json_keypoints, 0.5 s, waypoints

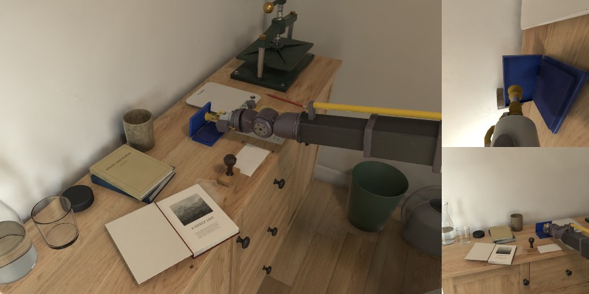R 700 -653 861, 69 -69 -21, -33 -5 -94, 40. Camera 917 245 1465, -22 -76 -61, -96 27 0
{"arm": {"points": [617.3, -569.7, 886.1, 710.2, -651.4, 889.4, 690.1, -654.4, 832.9]}}

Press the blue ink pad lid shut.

{"arm": {"points": [636.7, -589.0, 964.5, 723.5, -664.8, 919.4, 688.5, -652.9, 872.1]}}
